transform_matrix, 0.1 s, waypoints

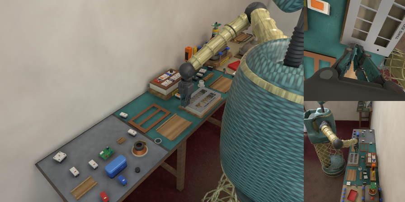R 519 -351 69, 0 0 -100, -98 18 0, 8. Camera 63 655 933, 46 -65 -61, -84 -54 -6
matrix: -0.176 -0.984 -0.003 0.519 -0.984 0.176 0.004 -0.351 -0.003 0.003 -1.000 0.069; gripper: 0.008

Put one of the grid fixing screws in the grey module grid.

matrix: -0.179 -0.984 0.000 0.519 -0.984 0.179 0.001 -0.351 -0.001 0.000 -1.000 0.064; gripper: 0.000
